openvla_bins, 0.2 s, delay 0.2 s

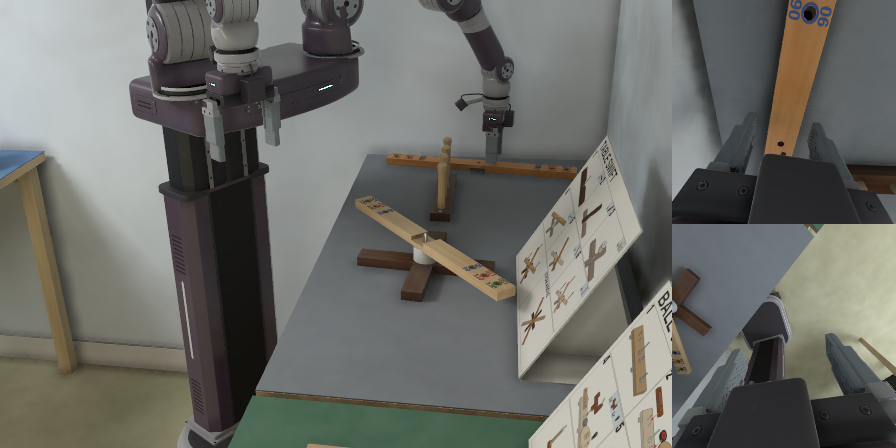R -144 -126 1266, 4 91 41, -77 29 -57, 94. L 407 -181 2046, 4 91 41, -33 40 -85, 62. Base. Camera 739, -4 -91 -41

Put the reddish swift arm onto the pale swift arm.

128 128 128 128 128 128 255 128 136 132 128 128 128 168 128 128 128
